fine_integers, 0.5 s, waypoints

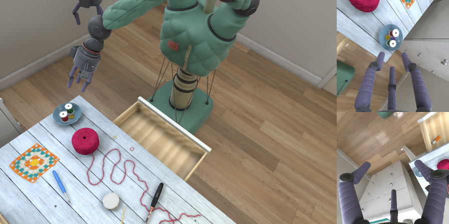R 532 -209 386, 0 0 -100, 0 100 0, 102. L 725 -108 255, 47 -13 -87, 84 -26 48, 45. Camera 1029 463 956, -52 -27 -81, -62 78 13
53213,-20882,38597,-1,-31384,-17,10193,72510,-10793,25508,21806,16121,4359,4461

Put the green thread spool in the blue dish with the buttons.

53254,-20895,38593,-6,-31401,5,10200,69169,-10090,27909,21848,16158,4298,4461
